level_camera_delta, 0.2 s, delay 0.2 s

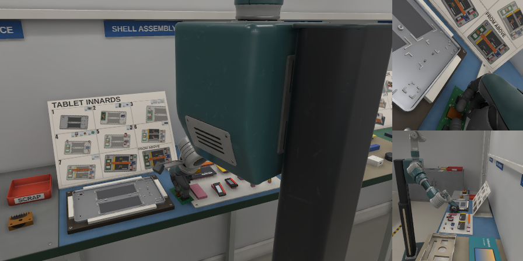R -45 532 842, 11 99 5, -47 1 88, 4, tips 18 32 107, 18 59 108, 7 44 70, -10 40 62, -21 39 56. Base. Camera 530, 0 35 94, 100 0 0

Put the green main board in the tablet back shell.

R500498500500500500496t500504498i501496498m500500496r500501496l500501497 B500500500
